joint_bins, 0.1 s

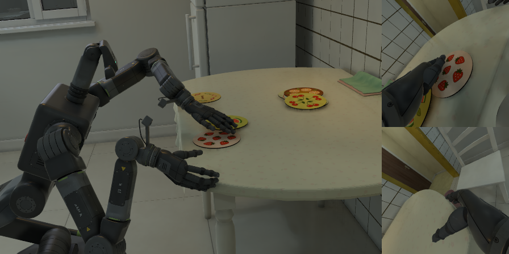R joints 49 26 11 144 8 -98 112, 578 -337 800, 92 33 -24, 27 -93 -23, 96, tips 15 -12 123, 21 106 124, 4 106 125, -13 107 122, -28 104 102. L joints 142 28 -103 110 64 -51 62, 614 -21 752, 20 -10 -98, -79 57 -22, 24, tips 56 -104 74, 27 -141 100, 4 -143 112, -17 -145 97, -40 -123 85. Torso joints 21. Camera 503 -1451 1333, 3 94 -35, 100 -6 -8

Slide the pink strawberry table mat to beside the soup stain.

128 128 128 128 128 128 128 255 128 128 128 128 128 128 128 128 128 128 128 128 128 128 128 127 132 129 122 131 131 120 71 128 128 128 128 128 128 128 124 123 128 129 129 128 128 128 128
